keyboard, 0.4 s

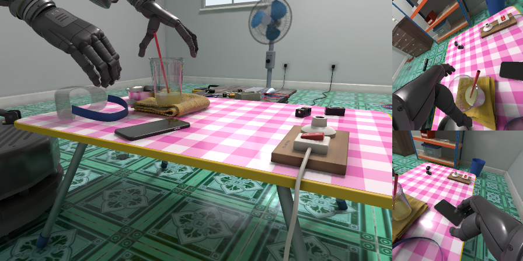R -185 44 549, 23 88 41, 87 0 -49, 36, tips 15 21 125, 21 73 126, 3 72 126, -12 73 121, -28 74 109. L -77 10 752, 0 100 0, -100 0 5, 96, tips 15 23 117, 21 -116 117, 4 -117 119, -12 -118 115, -28 -112 97. Camera 492, 0 28 96, 100 1 0

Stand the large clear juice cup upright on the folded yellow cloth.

R> x1 L> a5 r71 w5
